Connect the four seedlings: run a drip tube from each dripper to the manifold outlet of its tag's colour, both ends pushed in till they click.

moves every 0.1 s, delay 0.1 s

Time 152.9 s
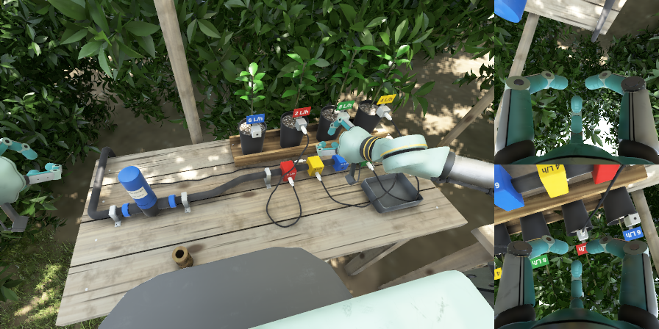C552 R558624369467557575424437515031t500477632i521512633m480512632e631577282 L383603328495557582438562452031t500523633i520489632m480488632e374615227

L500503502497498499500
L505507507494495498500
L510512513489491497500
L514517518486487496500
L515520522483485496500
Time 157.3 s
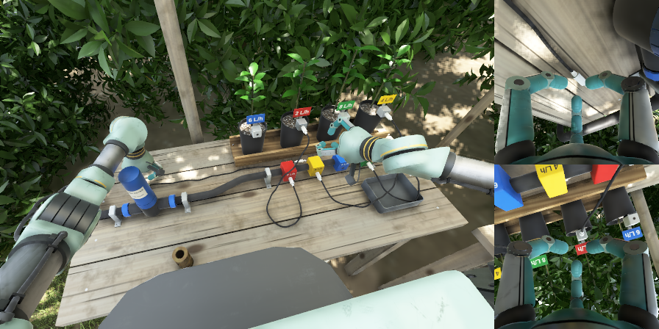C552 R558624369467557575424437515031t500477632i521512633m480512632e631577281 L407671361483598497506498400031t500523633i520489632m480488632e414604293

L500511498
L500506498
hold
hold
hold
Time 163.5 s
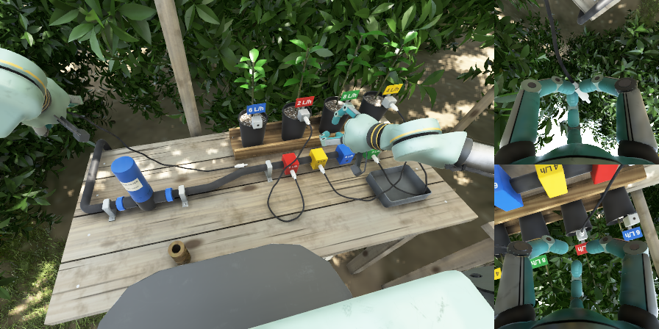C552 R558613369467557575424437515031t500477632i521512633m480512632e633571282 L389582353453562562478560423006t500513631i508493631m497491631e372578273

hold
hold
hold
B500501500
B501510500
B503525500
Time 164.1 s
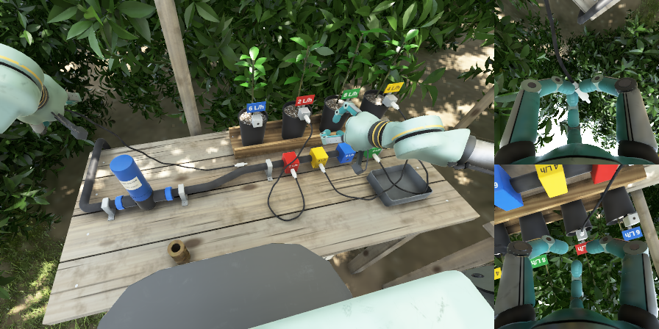C552 R558613369467557575424437515031t500477632i521512633m480512632e632571282 L389582353452562562478560423006t500513631i508493631m497491631e371578273

B504541500
B505552500
B505556500
B505552500
B504540500
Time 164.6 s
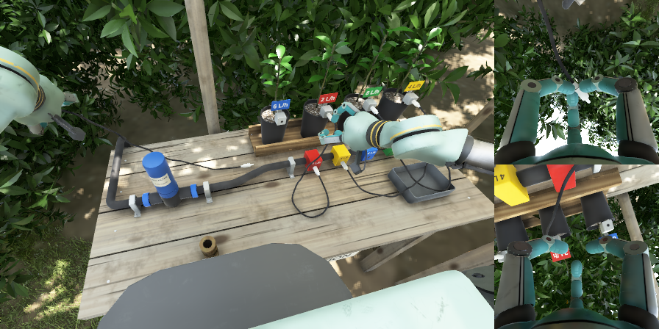C552 R557612369467557575423437514031t500477632i521512633m480512632e636571283 L388583353453563562479560423006t500513631i508493631m497491631e375578273

B503523500
hold
hold
hold
hold
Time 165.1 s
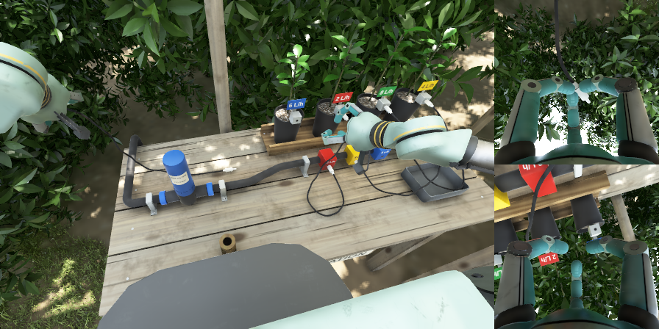C552 R558613369467557575424437515031t500477632i521512633m480512632e632570281 L390582353452562562477560423006t500513631i508493631m497491631e372578273

hold
hold
hold
hold
hold
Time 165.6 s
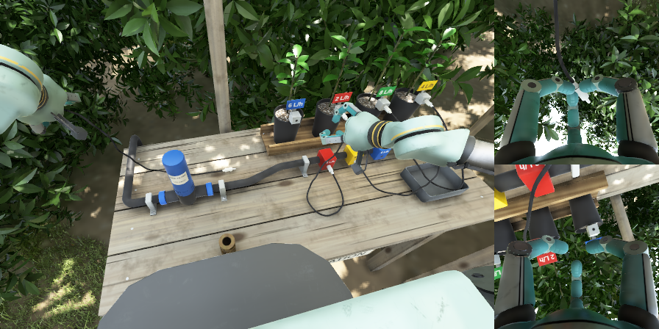C552 R558612369467557575424437515031t500477632i521512633m480512632e634571282 L389582353453563562478560423006t500513631i508493631m497491631e373578273

hold
hold
hold
hold
hold
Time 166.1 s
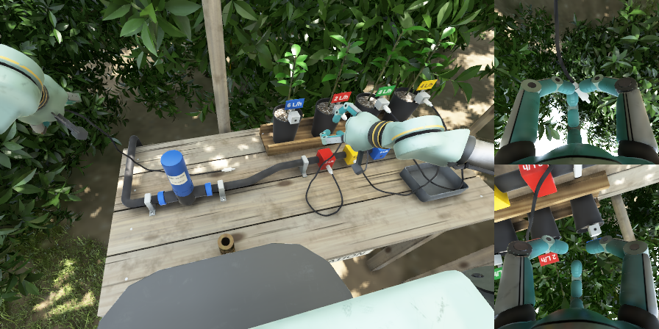C552 R558613369467557575424437515031t500477632i521512633m480512632e633571282 L389582353453562562478560423006t500513631i508493631m497491631e373578273

hold
hold
hold
hold
hold
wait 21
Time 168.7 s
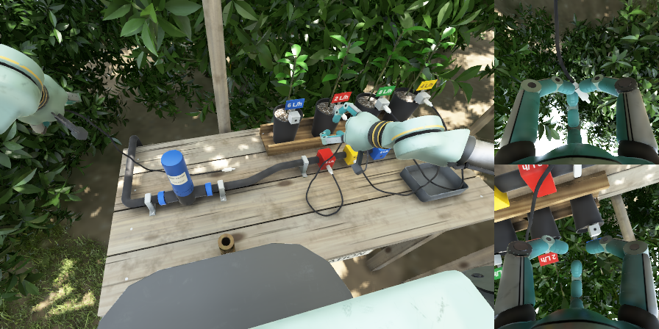C552 R558613369467557575424437515031t500477632i521512633m480512632e633571282 L389582353453562562478560423006t500513631i508493631m497491631e372578273

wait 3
R492500499497502499500
R483502500494505499500
R470505500489509498500
R460507501485512497500
R452508501482514496500
R447508501480515495500
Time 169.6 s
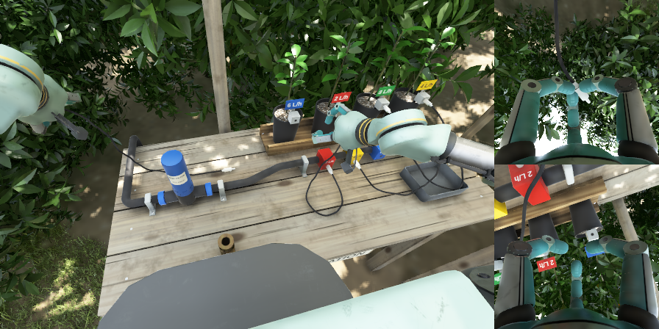C552 R550615369475566571425441529031t500477632i521512633m480512632e623583294 L389582353453562562478560423006t500513631i508493631m497491631e372578273

R445509501480516494500
R444509502480516494500
R443509502480516493500
R442509503480516494500
R440509503480516494500
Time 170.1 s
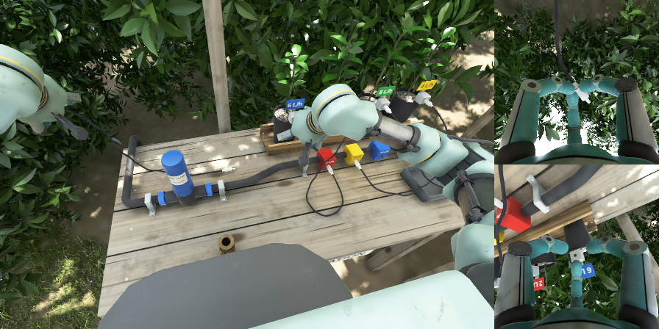C552 R532620370491582556430455555031t500477632i521512633m480512632e601589314 L389582353453563562478560423006t500513631i508493631m497491631e373578273

R437511503480516494500
R434512503479516494500
R431514503479516495500
R428514503480516495500e404486521
R427516503481516496500e400490512
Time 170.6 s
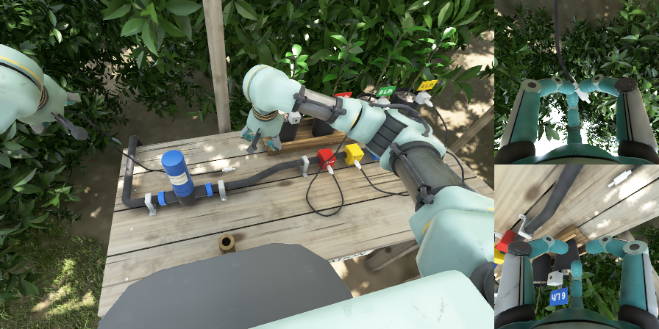C552 R506626371509595528443481580031t500477632i521512633m480512632e563582333 L389582353453563562478560423006t500513631i508493631m497491631e373578273

R432519503483515496500e402496502
R441524502485513497500
R459530500489509498500
R476533499
R491530498497502500500
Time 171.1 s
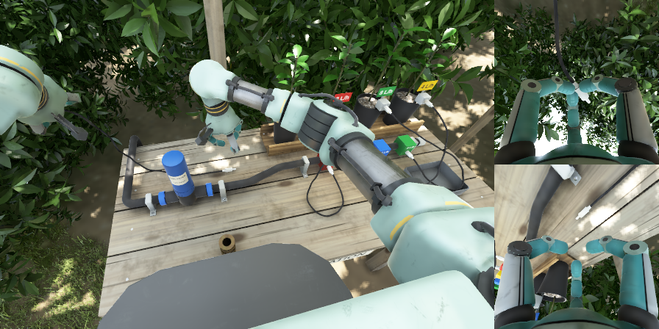C552 R483635371517598505457502590031t500477632i521512633m480512632e533582332 L390583352453563562478560423006t500513631i508493631m497491631e373578273

R499523499499501500500
R501513499
R501507499
hold
hold
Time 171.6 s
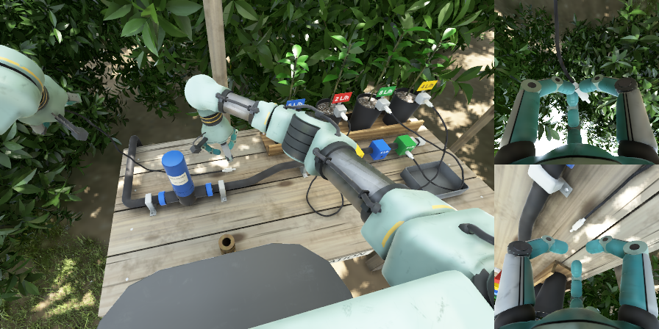C552 R481642371517598503459504591031t500477632i521512633m480512632e530585330 L390582352453562562478560423006t500513631i508493631m497491631e373578273

R502499499
hold
hold
hold
hold
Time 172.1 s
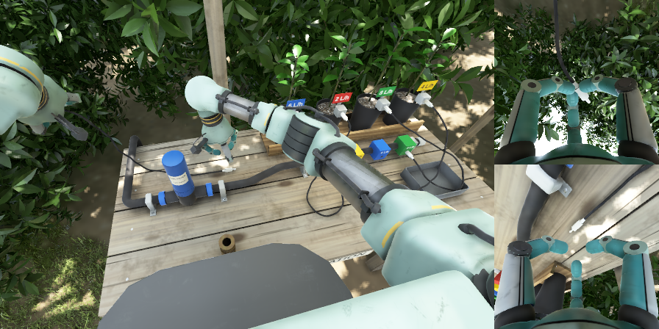C552 R481643371517598503459504591031t500477632i521512633m480512632e530585330 L389582352453563562478560423006t500513631i508493631m497491631e373578273

R503498498
R504498498
hold
hold
hold
R502498499
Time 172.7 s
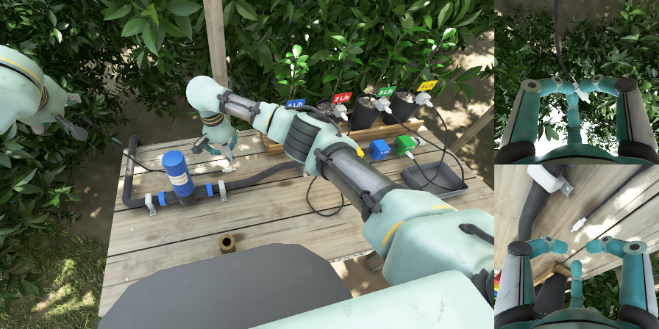C552 R482643371517598503459504591031t500477632i521512633m480512632e531586330 L389582352453563562478560423006t500513631i508493631m497491631e373578273

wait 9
R499513498496502499500
R497527498492504499500
R495539498489506498500
R495542497490505498500
R497538497493504499500
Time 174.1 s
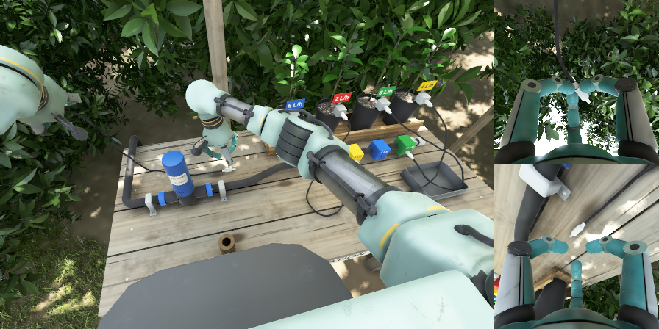C552 R481649371518598497462510592031t500477632i521512633m480512632e525587328 L389582352453562562478560423006t500513631i508493631m497491631e373578273

R500533496
R502525497
R504517497e454487481
R504509497e461486483
Re472489488
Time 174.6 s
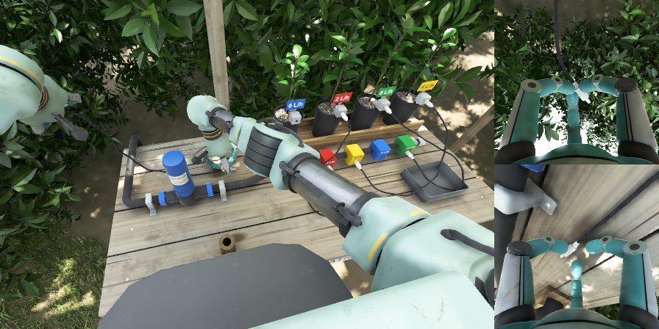C552 R479663371519598489465517592030t500477632i520512632m480512632e504583320 L390582352453562562478560423006t500513631i508493631m497491631e373578273

hold
hold
Ri501501502
hold
hold
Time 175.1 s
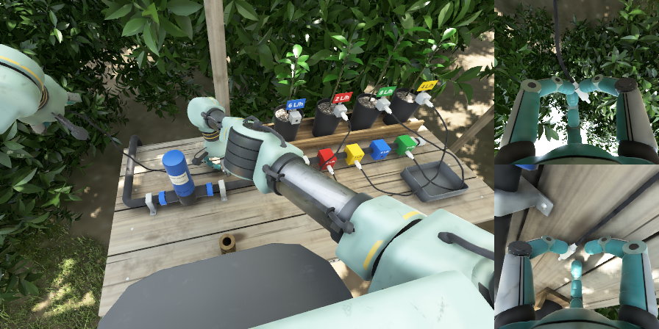C552 R479663372519598490465516592030t500477632i520510631m480512632e501582319 L390582353453563562478560423006t500513631i508493631m497491631e374578273

Ri501502502
Ri501503502
Ri501503503
hold
Rt500504500i497500502m503498500
Ri496499501m504498500
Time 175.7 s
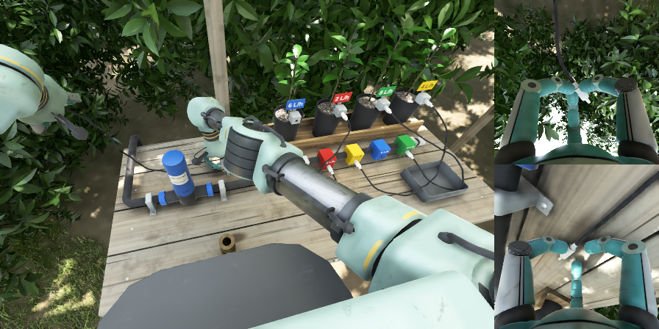C552 R479663372518598490465516592028t500478632i519510632m480511632e501582319 L390582353453562562478560423006t500513631i508493631m497491631e373578273

Rt500504500i496499500m504498500
Rt500504500i496498500m504498500
Rt500498500i496498500m504498500
Ri497498501m504498500
Ri497498501m504498500
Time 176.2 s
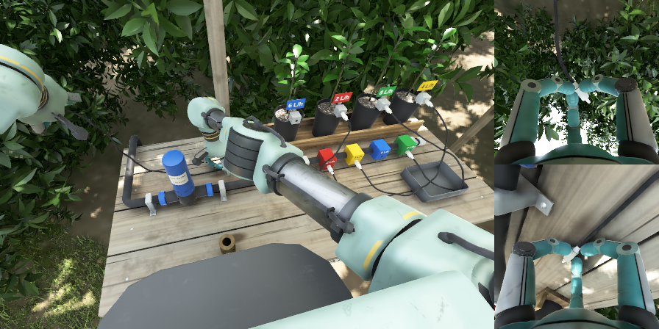C552 R479663372519598490465516592017t500481632i513507632m486508632e501582318 L390582353453563562478560423006t500513631i508493631m497491631e373578273

R504498495i497498501m504498500
Ri496498500m504497500
Ri496498500m504497500
Ri496498500m504497500
Ri496498501m504498500
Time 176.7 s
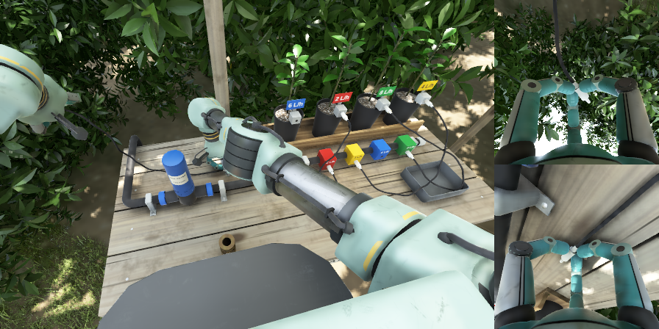C552 R480663371519598490465516592010t500479632i507504632m492505633e500582318 L390582353453563562478560423006t500513631i508493631m497491631e373578273

Ri496498501m505498500
Rt500506498i495497496m506497495
Rt500515492i485492485m516491484
Rt500520487i479488476m522488475
R503497496500500500500
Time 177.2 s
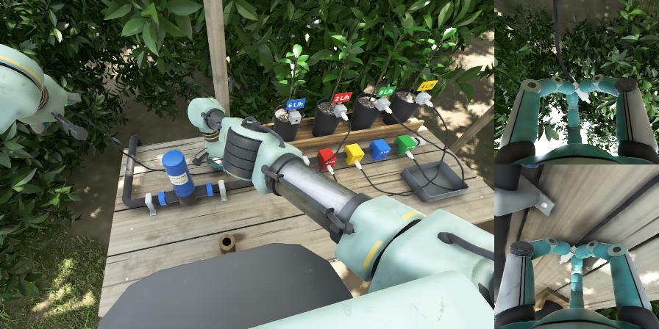C552 R480663371519598490465516592005t500482632i505503632m494505632e500582318 L390582352453563562478560423006t500513631i508493631m497491631e373578273

R502492496t500520487i477487475m523485475e526512513 L504497498500501500500
R502486496t500520487e538516519 L505496498
R504478497t500520486i476487474m523484474 L507494499500502499500
R507466498i476486472m523483472 L509493499501503499500
R508456497502499501500t500518487i477487475m522484475 L511491499501504498500
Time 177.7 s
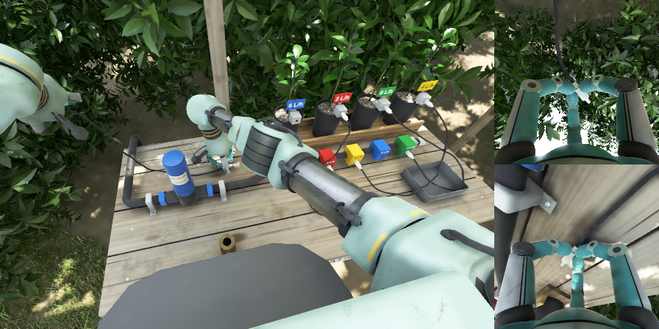C552 R480659371519598490465517592004t500483632i505503632m495505633e513586324 L391581352454563563477560423006t500513631i508493631m497491631e373577273

R512447498504497502500t500515490i480489480m518486480 L511490498501505498500
R519444498507496503500t500517488i478487477m521485477 L512489497501505497500
R527443500510495504500t500519486i476486473m523483473 L514489498501506497500
R534441501512494504500t500521484i475485470m525482469 L517487498502508497500
R539438501513492505500 L520485499502509497500
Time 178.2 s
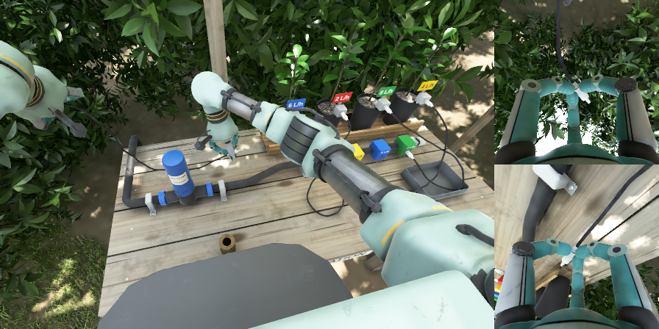C552 R485641372517599498461509592004t500483632i505503632m495505633e530586330 L395579352460563566474562426006t500513631i508493631m497491631e373576273

R541436501514492505500 L521483498502510496500
R542435501514492505500m524482469 L521483497502510496500
R542436502515492505500 L520483494502510495500
R542436502515492505500 L519484492502510495500
R542436503515492506500 L518484488502510495500
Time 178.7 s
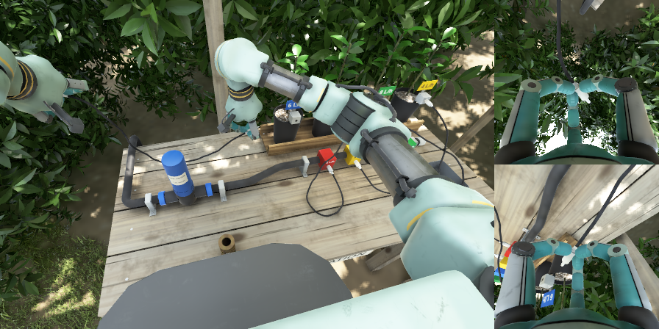C552 R500618374509598518452488587004t500483632i506503632m495505633e555577335 L402573352472563572468565431006t500513631i508493631m497491631e372575273

R541436503514492506500t500519486i477487474m522483474e549475496 L517485485502510496500
R541436503514492506500t500516490i480489480m518485480e547479493 L514486481502509496500
R542436503515492505500t500517489i479488479m520486479e543482491 L511489477502509497500
R542436503515492505500 L507491475501507497500
R542436501516491505500 L505493475501506497500
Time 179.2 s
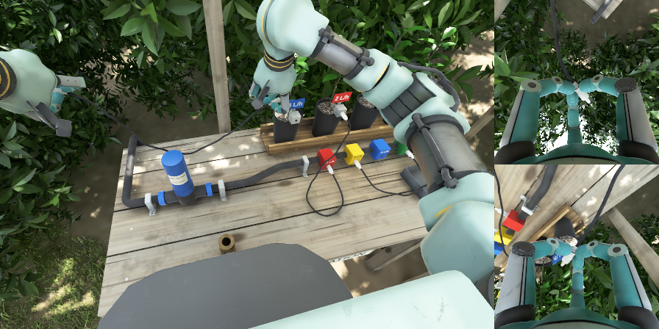C552 R515594376499593537445468577004t500483632i505503633m495505633e575567333 L407568346485562577464569437006t500513631i508493631m497491631e370573270

R542438498517491506500 L502495476501505497500
R542444491518490506500e543498481 L502496478501504498500e493502486
R539453481520490507500 L501496479500504499500e493503487
R534465472520489507500 L501496481500503499500e494502489
R528478466519490507500 L501497483500503499500
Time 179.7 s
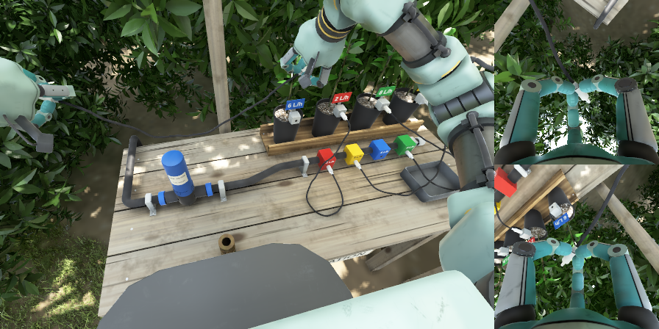C552 R531571373484579559440445558004t500483632i505503633m495505633e596565325 L408567337492562578462570440006t500513631i508493631m497491631e365572263

R522486464518491506500 L501498486
R517492467515492505500 L501498488500502499500
R513495471513493504500 L500497490
R509496478509495503500 L500498491500502499500
R506497484506496503500 L500498493
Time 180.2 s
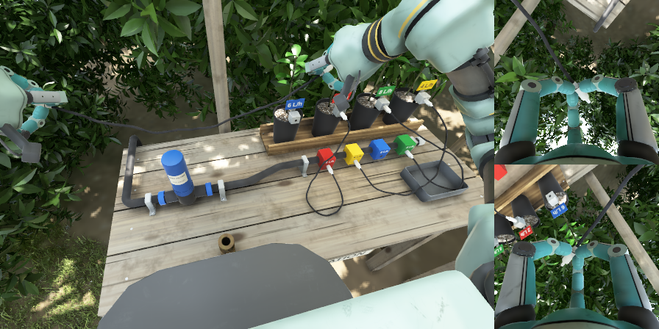C552 R538567362472564571439431538004t500483632i505503633m495505633e609572315 L408566333495562578461571441006t500513631i508493631m497491631e363571259

hold
hold
R501499498501500500500
hold
hold
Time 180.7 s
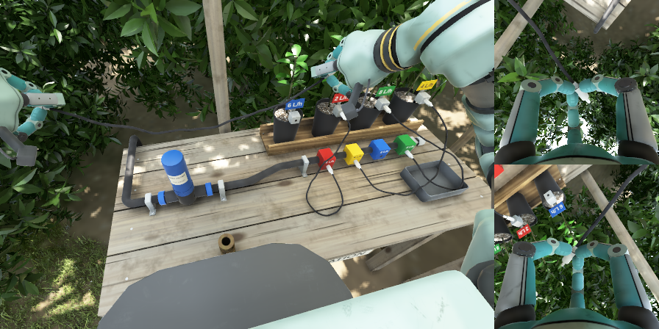C552 R538566360469562572439429535004t500483632i505503633m495505633e611573312 L408566332496562578461571442006t500513631i508493631m497491631e362571258

R500499498
hold
hold
L501498499
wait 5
B500495500
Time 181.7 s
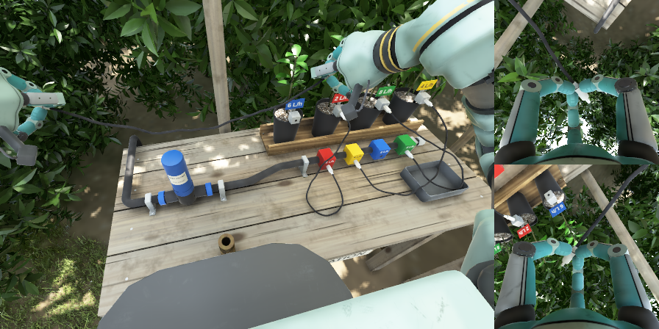C552 R538567360470562572439429535004t500483632i505503633m495505633e611573312 L409566332496562578461571442006t500513631i508493631m497491631e362571259

B500487500
B499476499
B499467499
B499458499
B499451499
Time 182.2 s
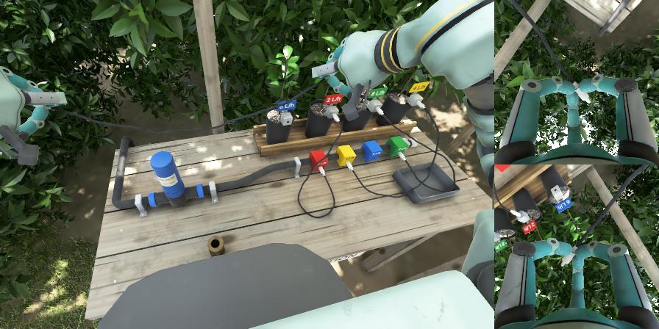C552 R539566360470562573439429535004t500483632i505503633m495505633e611573312 L410566333496562578461571442006t500513631i508493631m497491631e363571259

L502498499 B499444498
B499439498
B499434499
B499431499
B498429498
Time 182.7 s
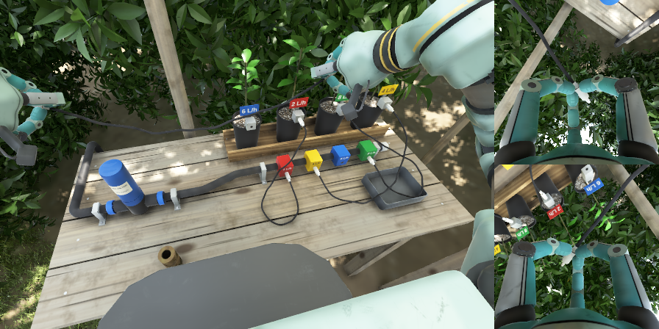C552 R539567360470562572439429535004t500483632i505503633m495505633e612573312 L409566332496562578461571442006t500513631i508493631m497491631e363571259

B498429498
B498430498
B499433499
B499437498
B499442499
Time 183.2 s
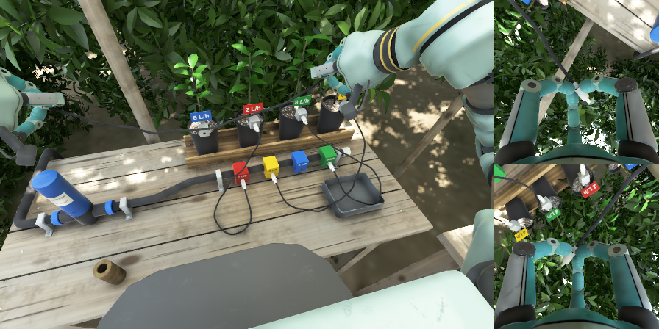C552 R538567360470562572439429535004t500483632i505503633m495505633e610573312 L408566332495562578461571442006t500513631i508493631m497491631e362571258

B499447498
B499454499
B499463499
B499472500
B500481499
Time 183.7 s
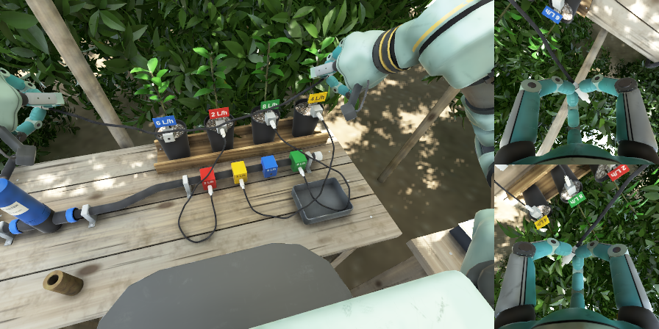C552 R538567360469562572439429535004t500483632i505503633m495505633e609573312 L408566332495562578461571441006t500513631i508493631m497491631e361571258

hold
hold
hold
hold
hold
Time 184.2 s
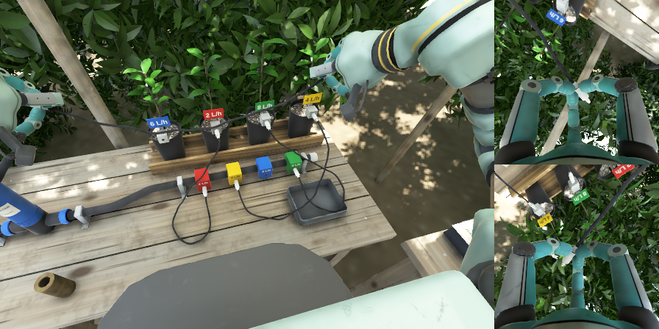C552 R538566360470562572439429535004t500483632i505503633m495505633e612573312 L409566332496562578461571442006t500513631i508493631m497491631e363571258

hold
hold
hold
hold
hold
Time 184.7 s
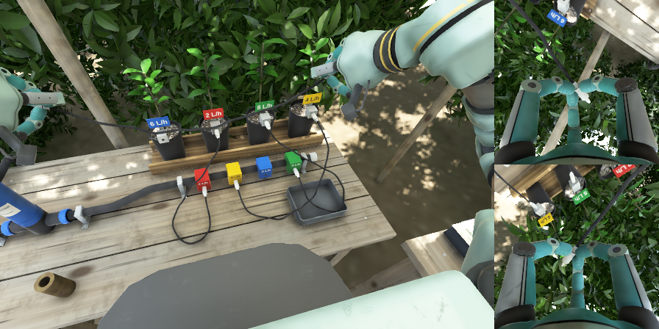C552 R538567360470562572439429535004t500483632i505503633m495505633e611573312 L409566332496562578461571442006t500513631i508493631m497491631e362571259

R498504496499497498500 L501510501
R497510493497494495500 L504522504
R495519489495490492500 L508541508
R493526486493487489500 L511555509499500500500e515551499
R491532484492484487500 L513566506e518560494
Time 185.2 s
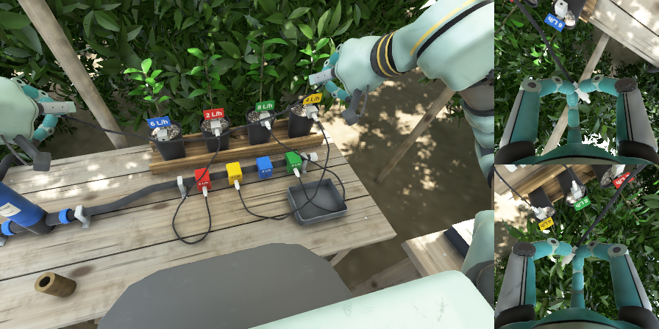C552 R537572358468567567432435533004t500483632i505503633m495505633e611574312 L410576335495562578461571441006t500513631i508493631m497491631e364579258

R490534482491482486500 L516571500e520563488
R490536481491481485500 L517569491e518558480
R490537481491481485500 L518564484499500500500e517552476
R489537481491481485500 L517554481
R488539482490481485500 L515544482
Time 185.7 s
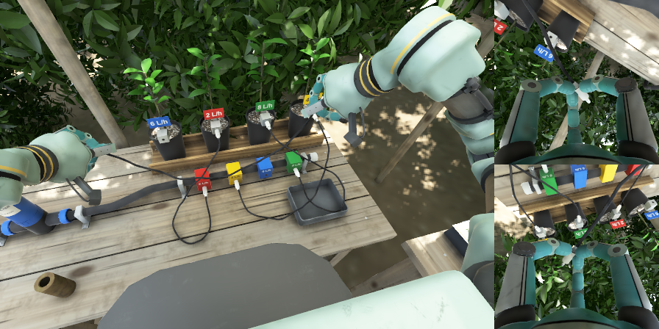C552 R533586351468580551414453521004t500483632i505503633m495505633e610578312 L416601332496563577461570441006t500513631i508493631m497491631e371601251

R487540483490481485500e483515509 L511533485
R486542485490481485500 L508524489
R486543486491481485500 L505514493
R484545487491481485500
R483547488491481485500
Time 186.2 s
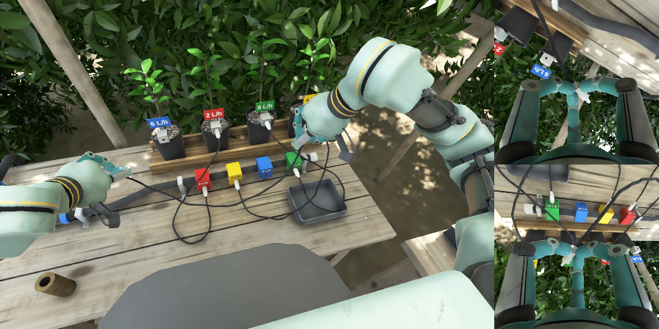C552 R528603345475591533404472502004t500483632i505503633m495505633e603583315 L419611329496563577461570440006t500513631i508493631m497491631e374608246

R482549490491481484500e470524511
R480552491491481485500e466528510
R479554493491481485500e462530509
R478557494491482485500e462533506
R479559496491482485500e461535503
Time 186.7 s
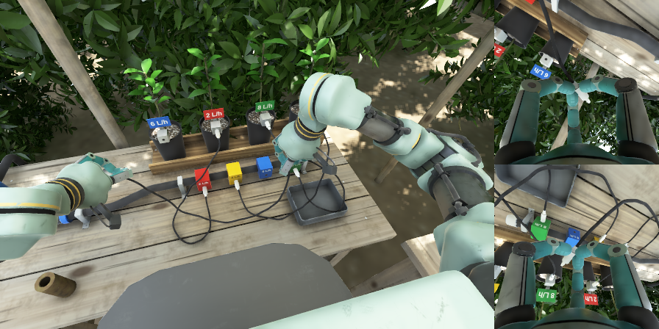C552 R521623342488598516402491480004t500483632i505503633m495505633e592593319 L420611329496563577461570440006t500513631i508493631m497491631e374608246

R482559498493485488500e464539496
R486558501495489491500e469542489
R491551503t500519486i477486475m522484475e477542483
R495543504t500518488i478487477m521485477e482538480
R498532504500499499500t500520485i476486473m523484473
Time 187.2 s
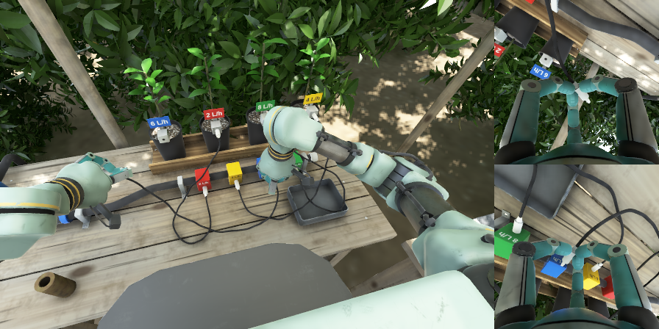C552 R516644342498600508406501467004t500483632i505503633m495505633e581608315 L420611329496563577461570440006t500513631i508493631m497491631e374608246

R500523503t500517489i479488479m520486479
R501513502
hold
R500502500
Rt500517488
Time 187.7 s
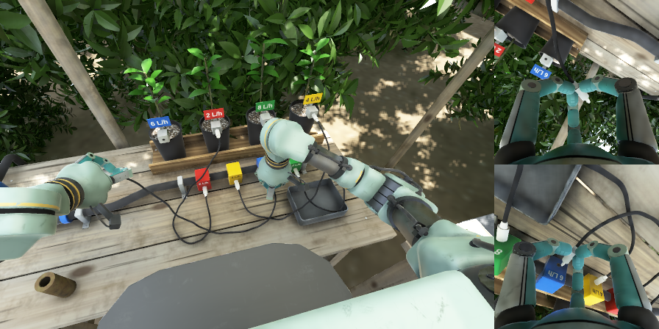C552 R516651343498600508406501466004t500484633i505503633m495506633e579613312 L420611329496563577461570440006t500513631i508493631m497491631e374608246

hold
hold
hold
hold
L501499499
R500499499
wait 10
R499501504497501500500
R498503509494502499500
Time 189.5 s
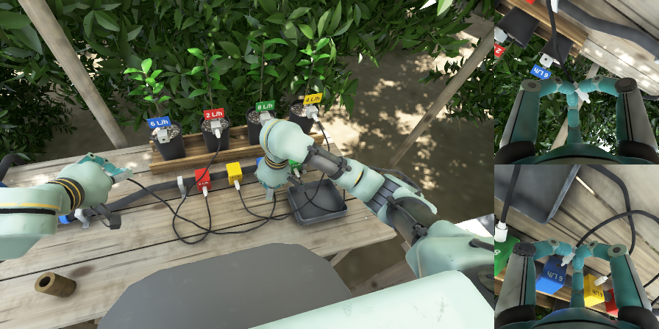C552 R516651344498600508406501467004t500484632i505504633m495506633e578613312 L420611329496563577461570440006t500513631i508493631m497491631e374608246

R497504512492503499500
R496504512493502499500
R496504510
R497503509
R498502508
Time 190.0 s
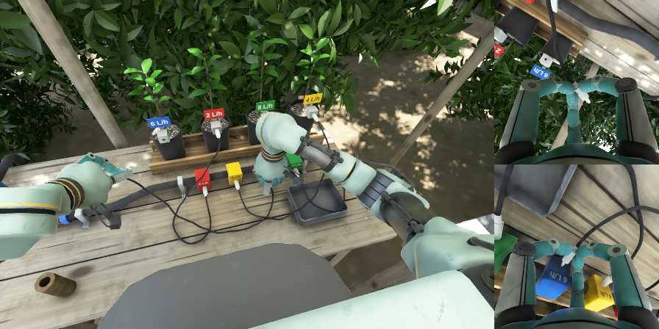C552 R514654348499600500405500469004t500484632i505504633m495506633e574612314 L420612329496563577461570440006t500513631i508493631m497491631e374608246

R498500508
R498500508t500518488i478487477m522485477
R498499509t500520485i476485473m524484473 L501499500
R498499509t500522483i474484469m525483469
Rt500523482i473484467m526482467
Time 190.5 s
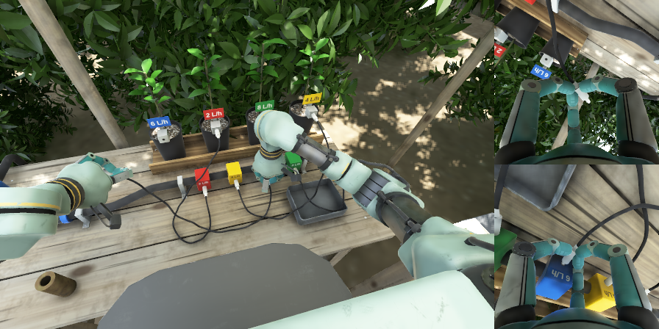C552 R513654351499600500405499469004t500484632i506503633m496505633e572612316 L420611329496563577461570440006t500513631i508493631m497491631e374608247

hold
hold
Ri472484467
R499498506500499499500
R498497508500495499500e491501502
R496496509500490499500
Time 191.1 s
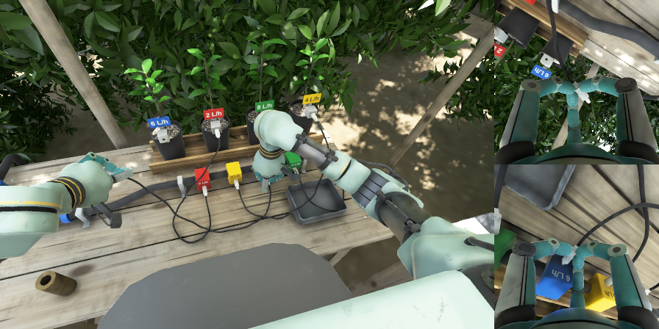C552 R513654351500600500405500468004t500484632i506504633m496505633e571613316 L420611330496563577461570440006t500513631i508493631m497491631e374608248

R494495511500486500500
R493494512501485500500
R493495513501488500500m526482467
R493496512t500524481
R493496511
